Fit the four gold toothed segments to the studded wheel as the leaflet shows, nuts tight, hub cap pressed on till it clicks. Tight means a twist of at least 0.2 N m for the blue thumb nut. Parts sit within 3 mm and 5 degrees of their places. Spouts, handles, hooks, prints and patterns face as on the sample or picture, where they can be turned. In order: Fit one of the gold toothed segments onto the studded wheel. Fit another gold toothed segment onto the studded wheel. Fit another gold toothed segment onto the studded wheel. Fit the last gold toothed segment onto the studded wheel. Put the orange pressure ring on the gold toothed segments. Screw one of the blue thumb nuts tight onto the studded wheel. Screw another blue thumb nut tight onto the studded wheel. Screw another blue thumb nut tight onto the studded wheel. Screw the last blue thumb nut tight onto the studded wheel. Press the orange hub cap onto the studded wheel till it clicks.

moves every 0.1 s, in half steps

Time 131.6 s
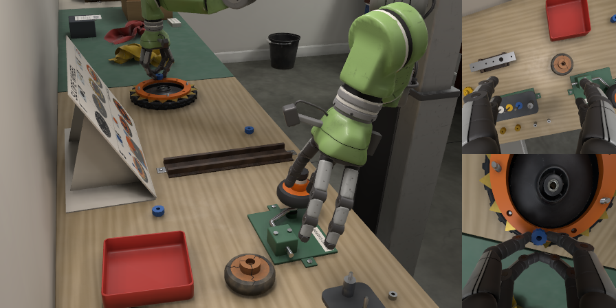C529 R440646648501600500413501451019t519483646i518518646m482505641r482495641e508571615 L529606396469595492498508600126t518574647i518426647m482426647r482574647e572582466

R511500506500570500500
R512500504500570500500
R512500504500568500500
R512500502502568500500
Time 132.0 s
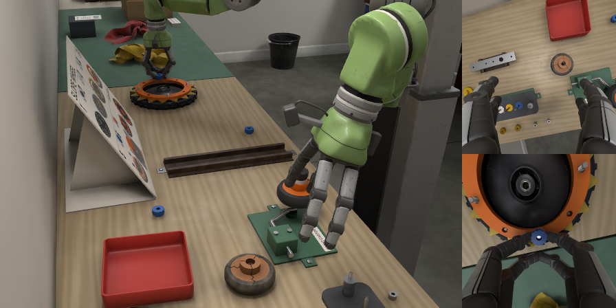C529 R442646649501600500400501494019t518483646i518518646m482505641r482495641e510572615 L529606396469595492498508600126t518574647i518426647m482426647r482574647e572582466

R512500502502568500500
R510500502500546500500
hold
hold
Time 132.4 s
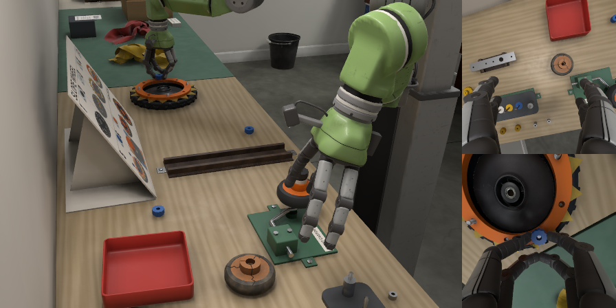C529 R443646649501600500403501526019t518483646i518518646m482505641r482495641e512573615 L529606396469595492498508600126t518574647i518426647m482426647r482574647e572582466

R500498502500490500500t501520491i500471486m500484491r500516491
R500496502500482500500t500508497i500488496m500494497r500506497
R500496502500486500500t500499500i500500501m500501500r500499500
Rt500499500i500501500
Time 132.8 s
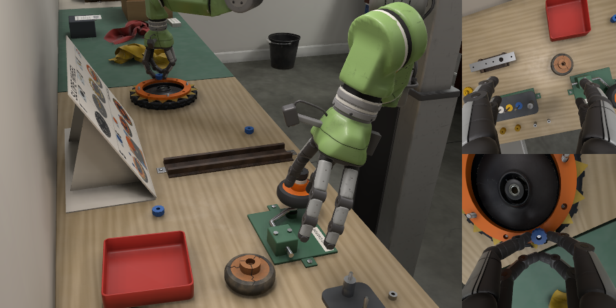C529 R443646649501600500401501516022t518481646i518519647m482507642r482493642e511573615 L529606396469595492498508600126t518574647i518426647m482426647r482574647e572582466

Rt500498500i500501500m500501500r500499500
R502496500t500498500i500502499m500502500r500498500
R502488500t500495500i500505500m500506501r500494501
R502476500t500494500i500506500m500512503r500488503
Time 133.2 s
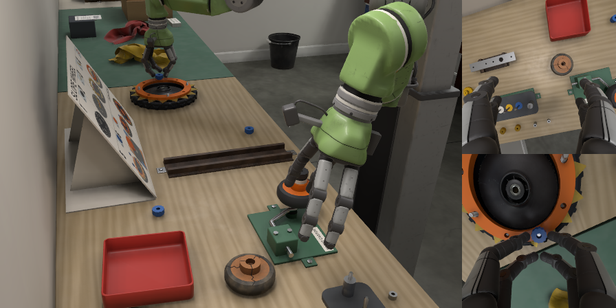C529 R443644649501600500401501517029t518478646i518523646m482510642r482490642e511573615 L529606397469595492498508600126t518574647i518426647m482426647r482574647e572582466

R502462500t500497500i500504500m500514503r500487503
R502456498i500501500m500512503r500489503
R502460498t501500500r500493502
R502470500r500495501
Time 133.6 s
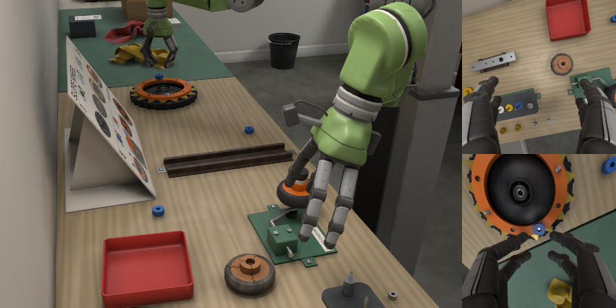C529 R443635649500600500401500517034t518475646i518525647m482523646r482477646e512573614 L529606396469595492498508600126t518574647i518426647m482426647r482574647e572582466

R502484500m500502501r500497501
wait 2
Rm500501500
R502498500
hold
B503500500
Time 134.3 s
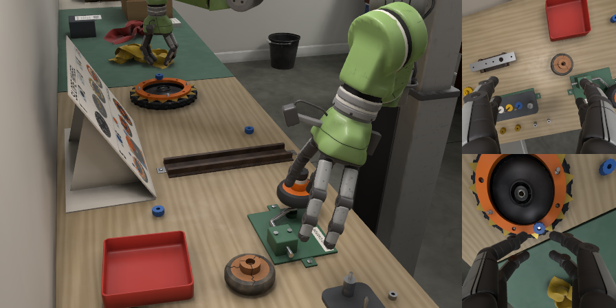C529 R443634649501600500401501517034t519475646i518525647m482525646r482475647e512572615 L529606396469595492498508600126t518574647i518426647m482426647r482574647e572582466

B512501501
B524503501
B535504501
B542505502
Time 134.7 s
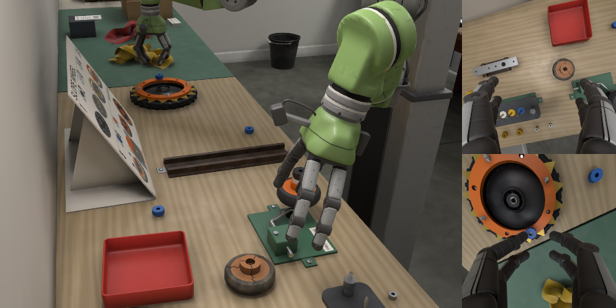C529 R436634646500600500401500516034t519475646i518525647m482525646r482475647e503572611 L523605394468594491498508600126t518574647i518426647m482426647r482574647e564582462

B546506502
B545506502
B540504502
R510494504500500502500 B530503502
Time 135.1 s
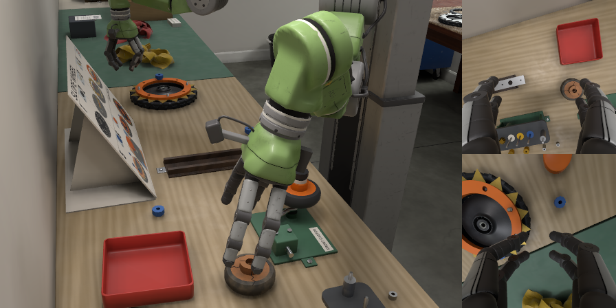C529 R415635636501600500401501516034t519475646i518525647m482525646r482475647e485572603 L503607384469595492497508600126t518574647i518426647m482426647r482574647e546582455

B519502501
hold
hold
hold
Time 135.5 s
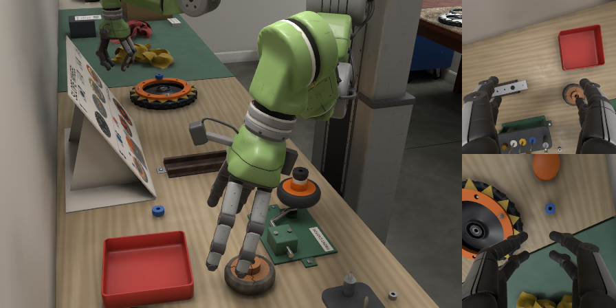C529 R411634634500600500401500516034t519475646i518525647m482525646r482475647e481573601 L500606383469595491497508600126t518574647i518426647m482426647r482574647e542582453

hold
hold
hold
hold
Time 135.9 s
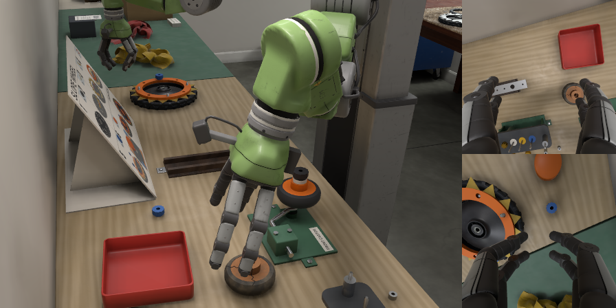C529 R411634634500600500401500515034t519475646i518525647m482525646r482475647e481572601 L500606383469595491497508600126t518574647i518426647m482426647r482574647e542582453

hold
hold
hold
R500498498500486500500
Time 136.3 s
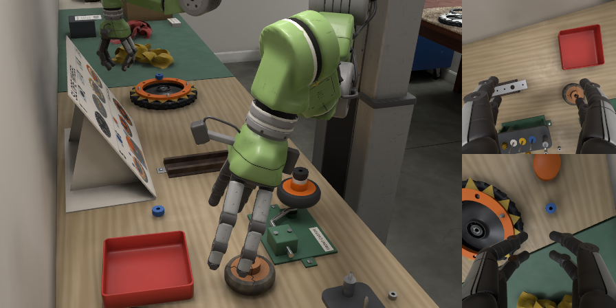C529 R411634634500600500401500516034t519475646i518525647m482525646r482475647e481573601 L500606383469595491497508600126t518574647i518426647m482426647r482574647e542582453

R495500493500470500500
R492500488500450500500
R492502485500434500500
R491502480500420500500
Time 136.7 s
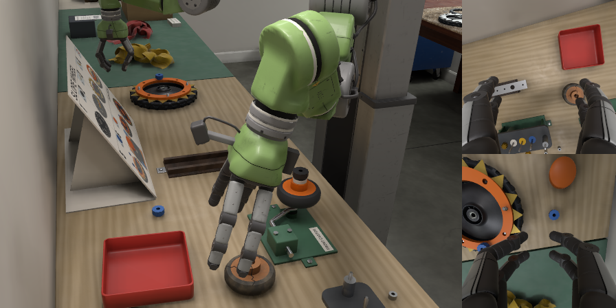C529 R410634633500600500401500487034t519475646i518525647m482525646r482475647e480572600 L500606383469595491497508600126t518574647i518426647m482426647r482574647e542582453

R491500480500412500500
R491500482500408500500
R489502480498408500500
R487502480498408500500
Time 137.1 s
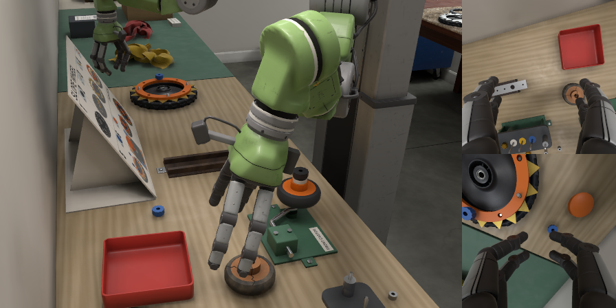C529 R407635628501600500436500423034t519475646i518525647m482525646r482475647e478571598 L500606383469595491497508600126t518574647i518426647m482426647r482574647e542582453

R487500480500408502500
R489500480500408502500
R491502480500406500500
R491506482500406500500
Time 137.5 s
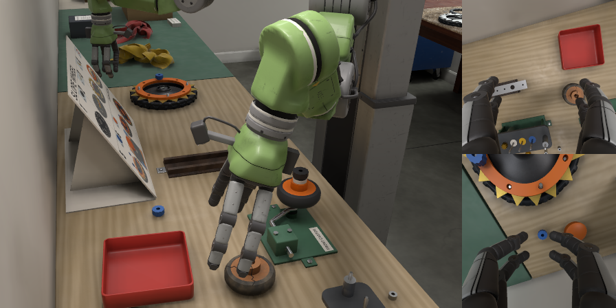C529 R404636623500600500501500400034t519475646i518525647m482525646r482475647e477570597 L500606383469595491497508600126t518574647i518426647m482426647r482574647e542582453

R490508484500408500500
R492512487500408502500
R494516487500408502500
R496516489500414500500
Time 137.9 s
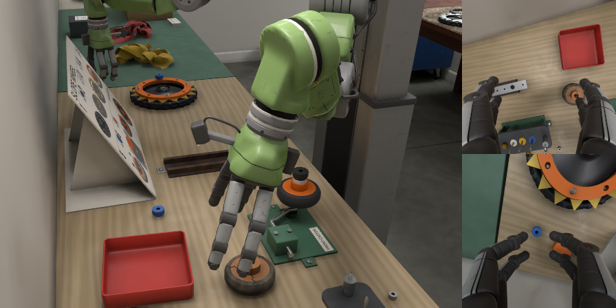C529 R402638620500600500558500419034t519475646i518525647m482525646r482475647e475568596 L500606383469595491497508600126t518574647i518426647m482426647r482574647e542582453

R496514489500422500500
R495512491500434502500
R497512493500448502500
R499514496500468500500
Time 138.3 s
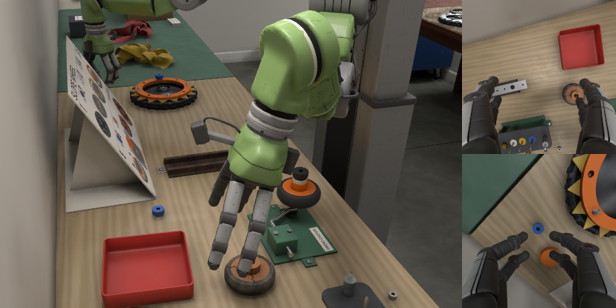C529 R401642618500600500594500465034t519475646i518525647m482525646r482475647e474568595 L500606383469595491497508600126t518574647i518426647m482426647r482574647e542582453

R500516498500486500500
R502512500
hold
hold
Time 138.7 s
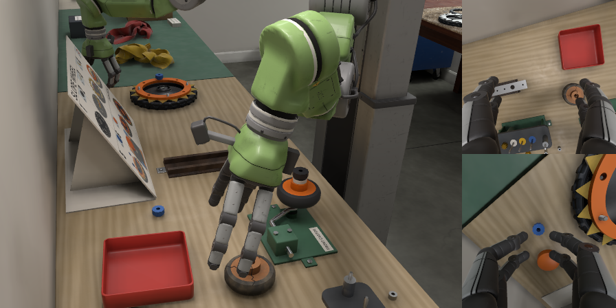C529 R400645618500600500596500471034t519475646i518525647m482525646r482475647e473568595 L500606383469595491497508600126t518574647i518426647m482426647r482574647e542582453

hold
hold
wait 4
R502512500500506500500
R500528500500510500500
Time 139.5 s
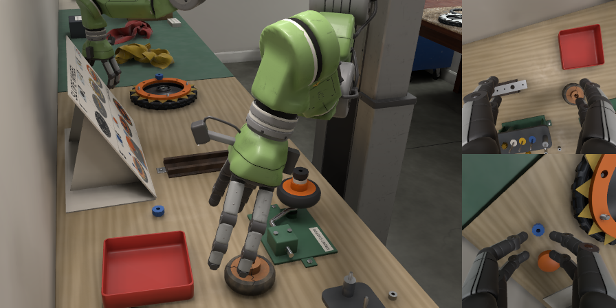C529 R401647617500600500595500468034t519475646i518525647m482525646r482475647e473568595 L500606383469595491497508600126t518574647i518426647m482426647r482574647e542582453

R500536500500508500500
R500538502
R500530502
R502518500502502502500t500502500i500497500m500498500r500503500
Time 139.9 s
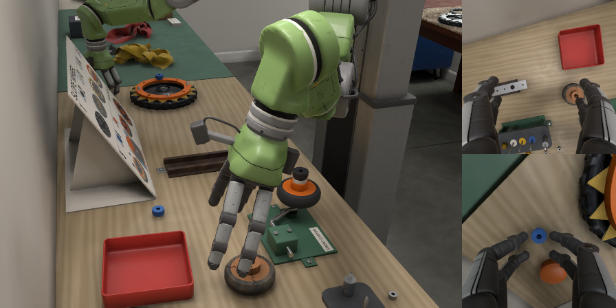C529 R400653618501600500594499465034t519475646i518525647m482525646r482475647e470566596 L500606383469595491497508600126t518574647i518426647m482426647r482574647e542582453

Rt500504500i500495500m500495500r500505500
R504500501500500500500t500504500
Rt500504500i500495500m500495500r500505500
R502498500t500504500i500495500m500495500r500505500
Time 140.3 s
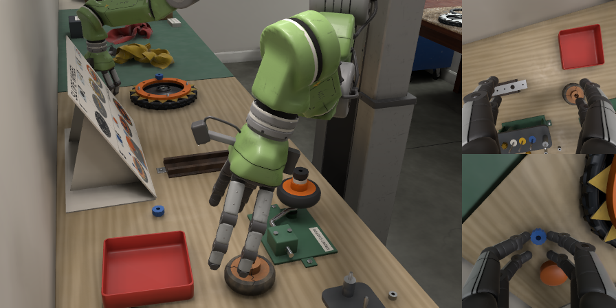C529 R400654618500600500594500465024t519480646i518520647m482520646r482480647e470567596 L500606383469595491497508600126t518574647i518426647m482426647r482574647e542582453

Rt500504500m500495500
R502500500t500504499i500494498m500494498r500506498
Rt500513495i500480492m500483493r500518492
Rt500521490i500468484m500472485r500529485
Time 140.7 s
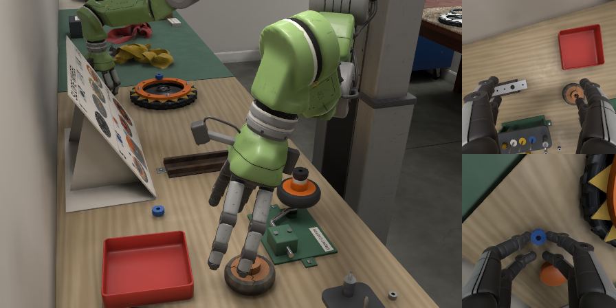C529 R400654618500600500594500465020t519482646i518518646m482509643r482492643e470567596 L500606383469595491497508600126t518574647i518426647m482426647r482574647e542582453

Rt500523489i500466482m500473485r500527485
R502496500t500525489i500465482m500479489
R502490500t500523490i500467483m500481490r500519490
R502482500i500468484m500482491r500518491
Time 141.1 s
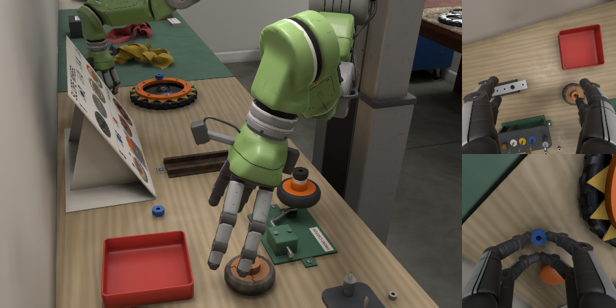C529 R400653618500600500594500465019t519483646i518517646m482506642r482495642e470567596 L500606383469595491497508600126t518574647i518426647m482426647r482574647e542582453

R502474500t500521491i500470485m500484491r500516492
R502468500t500519492i500472487m500486493r500514493
R502468500t500517493i500474488m500488494r500512494
R502472500i500476490m500489495r500511495
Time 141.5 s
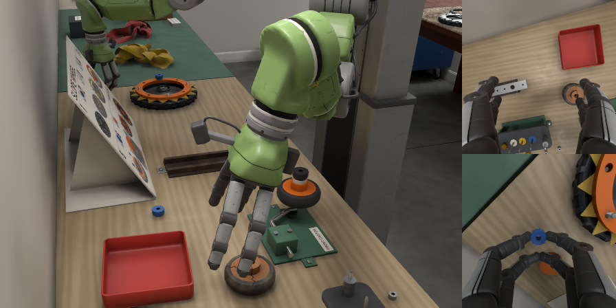C529 R400647618500600500594500465019t519482646i518517646m482506642r482495642e472568596 L500606383469595491497508600126t518574647i518426647m482426647r482574647e542582453

R502482500t499516494i500477490m500490495r500510495
Rt499515494i500478491m500491496r500509496
R502498500m500492496r500508496
Rt500514495i500479492r500507497
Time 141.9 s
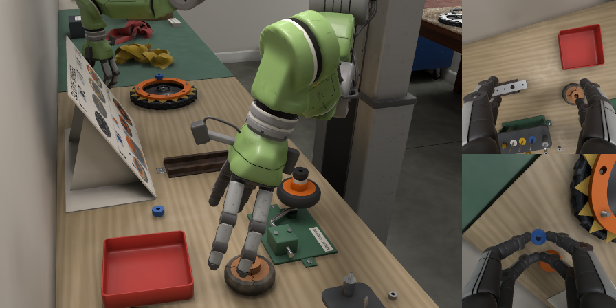C529 R400646618500600500594500465019t518482646i518517646m482506643r482495642e473568595 L500606383469595491497508600126t518574647i518426647m482426647r482574647e542582453

Ri500480492m500493497r500506497
Rt501513495i500481492m500494497
Ri500482493r500505498
R500498500t500512496m500495498r500504498
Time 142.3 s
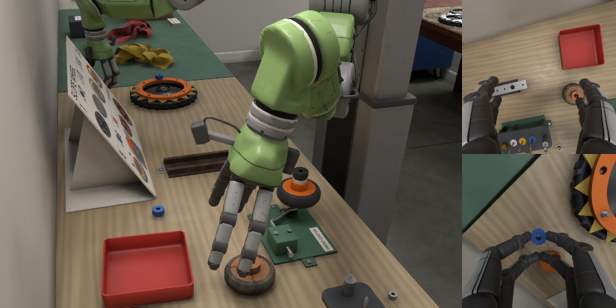C529 R400646618500600500594500465020t519482646i518517646m482507643r482495643e473568595 L500606383469595491497508600126t518574647i518426647m482426647r482574647e542582453

Ri500483494m500496498
Rt500511496
Ri500484494r500503499
Rt500510496i500485494m500497499
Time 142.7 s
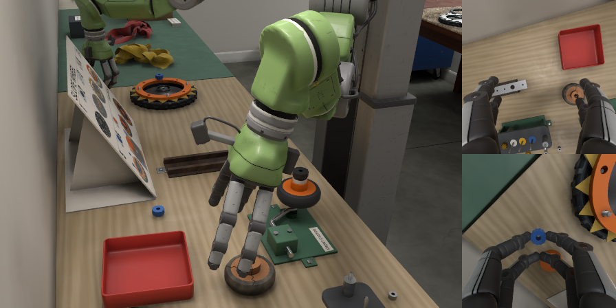C529 R400646618500600500594500465020t519482647i518518647m482507643r482494643e472567595 L500606383469595491497508600126t518574647i518426647m482426647r482574647e542582453

R506494501500492500500i500486495m500498499r500502499
R512488502500478500500r500502499
R520478503500458500500
R530466503500438500500
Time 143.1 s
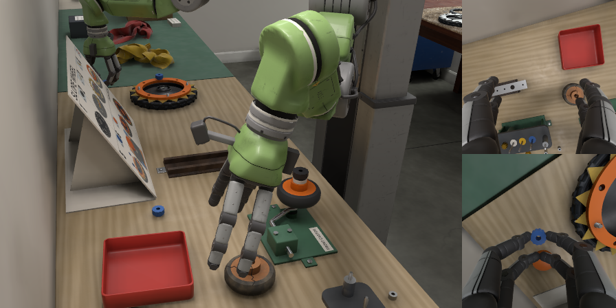C529 R403642618500600500599500487020t518482647i518518647m482507643r482494643e475568595 L500606383469595491497508600126t518574647i518426647m482426647r482574647e542582453

R540462505500422500500t500511496i500484494m500496498r500503498
R548464506500410500500
R556472505500404500500
R562484506500402498500i499483493m500495498r500504498
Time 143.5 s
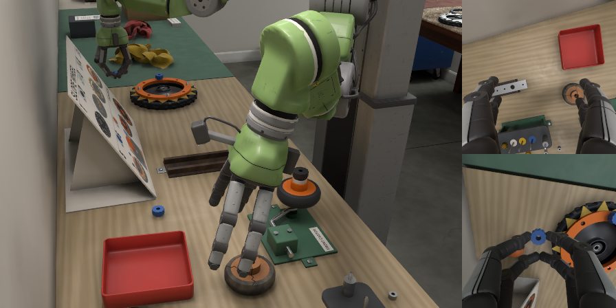C529 R413636619499600500585501552020t518482647i518518647m482507643r482494642e485571593 L500606383469595491497508600126t518574647i518426647m482426647r482574647e542582453

R564494507500404498500t500512495i499482493r500505498
R565496509500404498500t500513495m500494498r500506498
R565498509500406498500i499482493
R562498506500410498500i499482493
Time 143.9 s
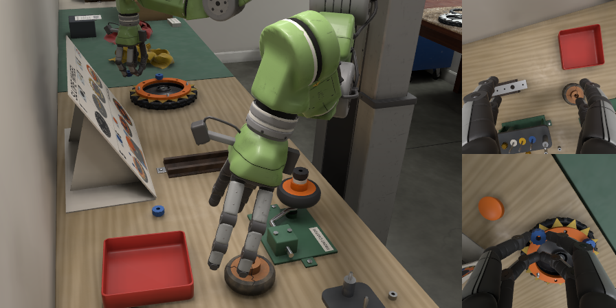C529 R427635620499600501531500595020t518482646i518517647m482507643r482494643e497573591 L500606383469595491497508600126t518574647i518426647m482426647r482574647e542582453

R554496505498420498500m500495498r500505498
R544498505498434498500t500511496i499483494m500496498r500504498
R532504505500452500500i499484494
R518514503500474500500i499485494m500497498r500503498
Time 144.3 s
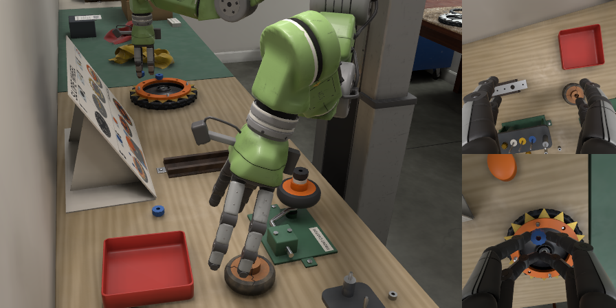C529 R435635621500600500488500599020t518482646i518518647m482507643r482494643e505573589 L500606383469595491497508600126t518574647i518426647m482426647r482574647e542582453

R506514501i499485495m500497499r500503499
R502508502t500510496i499485495
R502502502500500500500t500511496i499484494
hold
hold
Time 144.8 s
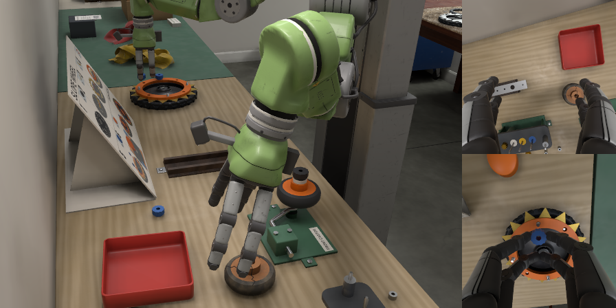C529 R436637621500600500486500599020t518482646i518518647m482507643r482494643e506574588 L500606383469595491497508600126t518574647i518426647m482426647r482574647e542582453

Rt500510497i499485495m500497499r500502499
Ri499486495m500498499
Rt500509497i499486495
Ri499487495m500499499r500501499
Rt500508497i499488496m500501500r500499500
R498504500500498500500t500507497i499489496
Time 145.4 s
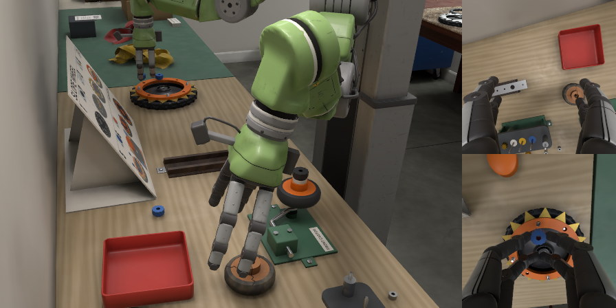C529 R436637621500600500486500599020t518482647i518518647m482508643r482493643e506574588 L500606383469595491497508600126t518574647i518426647m482426647r482574647e542582453

R492516501500492500500i499489496
R490524500500490500500t500509496i499487495m500498499r500502499
R490522500500492500500t500512496i499483494m500494498r500506498
R494520499500494500500t500515495i499479492m500490496r500509496
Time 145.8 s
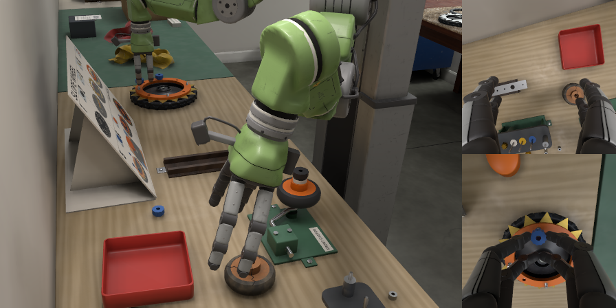C529 R434641621500600500481500598020t518481646i518518647m482508643r482493643e503575589 L500606383469595491497508600126t518574647i518426647m482426647r482574647e542582453

R498514500t500516494i499477490m500489495r500510495
R502512500t500514494i499479491m500492496r500508496
R502510502t500512495i499482493m500495498r500505498
R502508500t500511496i499484494m500497499r500503499
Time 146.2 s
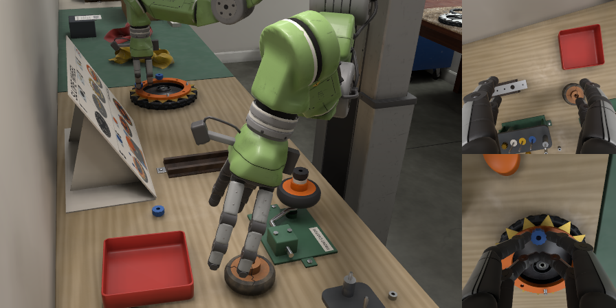C529 R433644621500600500479500598020t518482646i518518647m482506643r482494642e503575589 L500606383469595491497508600126t518574647i518426647m482426647r482574647e542582453

Rt500510496i499485494m500498499r500502499
Ri499485495r500503499
Ri498485495r500503499
Rt500511496i498483494m500496498r500504498
R502504498500520500500t500512496i498482493m500494497r500506497
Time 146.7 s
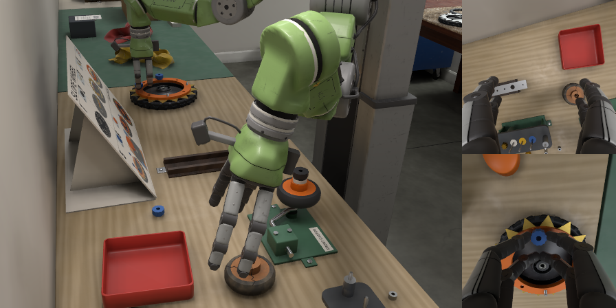C529 R433644621500600500479500598020t518482646i518518647m482507643r482494643e503575589 L500606383469595491497508600126t518574647i518426647m482426647r482574647e542582453

R503504492500562500500i498481493
R502504486500596500500i498481492
R498504486500608500500i498481493
R494504487498608500500i498481493
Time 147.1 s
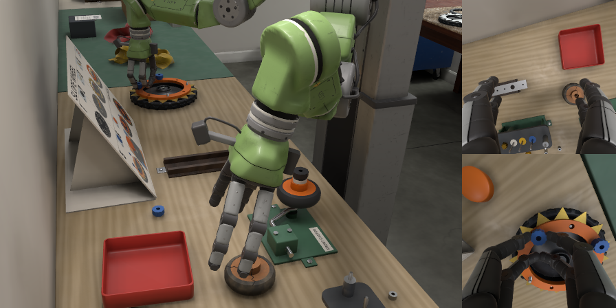C529 R433644619499600501538499592020t518482646i518518646m482507643r482494643e504577588 L500606383469595491497508600126t518574647i518426647m482426647r482574647e542582453

R492504487498610500500i498482493
R489504490498610500500i498482493
R487504492498608500500i498482494
R487504494500608500500i498482494m500495498r500505498
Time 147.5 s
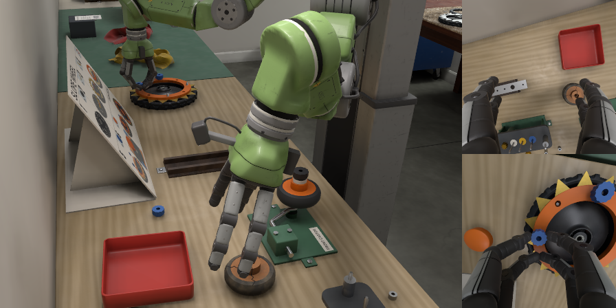C529 R430644616500600500593500536020t518482646i518518646m482507643r482494643e502579588 L500606383469595491497508600126t518574647i518426647m482426647r482574647e542582453

R486504498500610500500i498482494
R486504502498610500500t500510496i498483493m500496498r500504498
R485504506498608500500i498483494
R487504508498610500500i498484494m500497499r500503499
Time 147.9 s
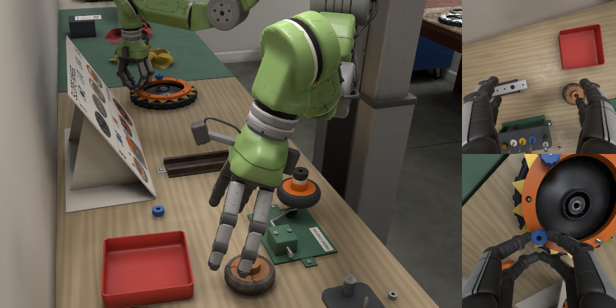C529 R427645616500600501590500457020t518483646i518518647m482507643r482494643e499579589 L500606383469595491497508600126t518574647i518426647m482426647r482574647e542582453

R488504510500610500500i498482493m500496498r500504498
R492504513500608502500t500511496i498481493m500494497r500506497
R493504515500608502500i498480493m500493497
R495504515498608502500t500513495i498479492r500507497
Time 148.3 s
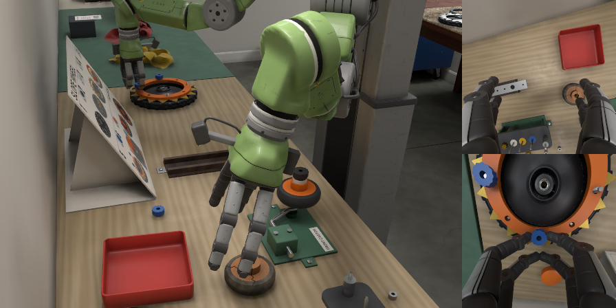C529 R425645619500600501531501405020t518483646i518518646m482507643r482494642e496580590 L500606383469595491497508600126t518574647i518426647m482426647r482574647e542582453

R499504516498610502500i498479492m500492497
R503502517500610500500i498479492
R505504517500610500500i498480492
R508504515500610502500i497480492
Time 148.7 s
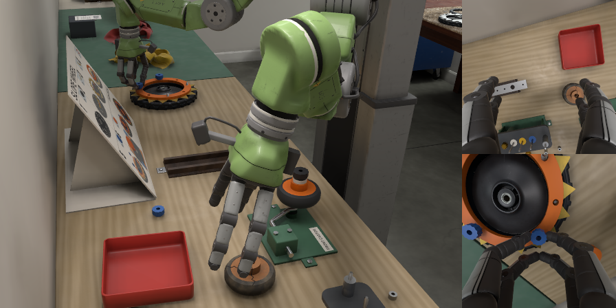C529 R425645622501600500452500412019t518482646i518518646m482506643r482494643e496580592 L500606383469595491497508600126t518574647i518426647m482426647r482574647e542582453

R512502514500608502500i497480493m500494497
R514504511500610500500i497481493
R515504509500610500500i497480492m500493496
R517504505500610500500i497481493
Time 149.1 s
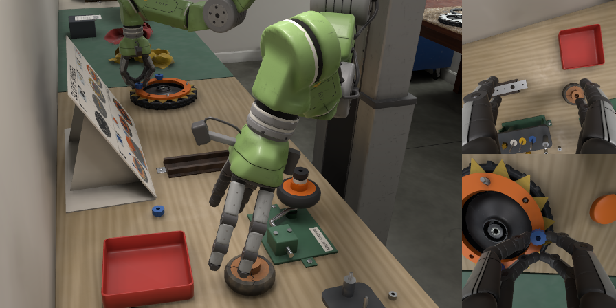C529 R428645624500600500403500474019t518482646i518517646m482506643r482494643e497582592 L500606383469595491497508600126t518574647i518426647m482426647r482574647e542582453

R518504503500610500500i497481493
R518504499500610500500i497480492r500508496
R517504495502610500500t501515494i497480492
R513504494500594500500t500508497i498488496m500496498r500505498
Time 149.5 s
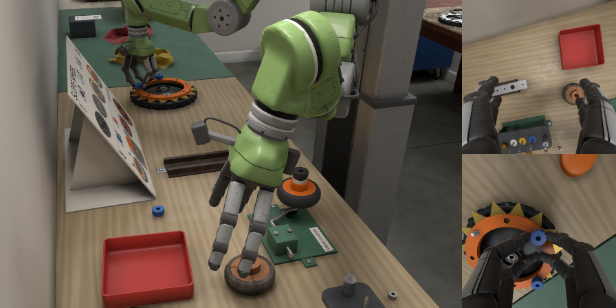C529 R431645624500600500415500552019t518482646i518517646m482506643r482494642e501584591 L500606383469595491497508600126t518574647i518426647m482426647r482574647e542582453

R509504495500562500500t500501500i500499500m500499500r500501500
R506504499500534500500t500499500i500501500m500501500r500499500
Rt500499500i500502500m500501500r500498500
Rt500498500i500502500m500502500r500498500
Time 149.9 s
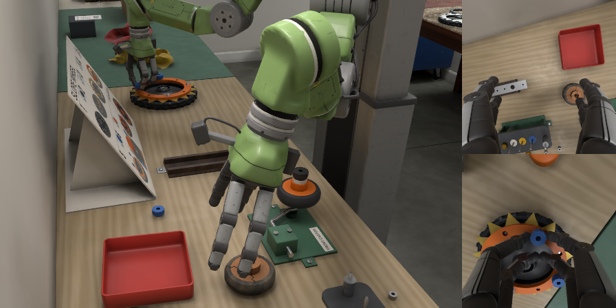C529 R432645623500600500434500575023t518480647i518519647m482508643r482493643e502584590 L500606383469595491497508600126t518574647i518426647m482426647r482574647e542582453

R502500500t500498500i500502500m500503500r500497500
Rt500495500i500504500m500510502r500490502
Rt500496500m500512503r500488503
Rt500499500m500511503r500488503
